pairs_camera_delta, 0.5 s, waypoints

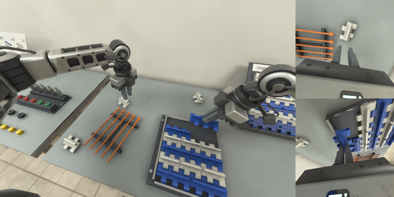R 215 72 411, -37 54 76, -37 66 -65, 5. L -97 -17 536, 0 71 71, 57 -58 58, 21. Base. Head 10 45. Camera 452, 0 -71 -71

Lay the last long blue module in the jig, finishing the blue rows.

R: position x=+4 y=+42 z=-21 rotation rx=-0.2 ry=-3.6 rz=-3.7 grip=-5 | L: position x=-33 y=+4 z=+40 rotation rx=+0.3 ry=+1.8 rz=+2.3 | base forward=+0 left=+0 turn_left=+0.0
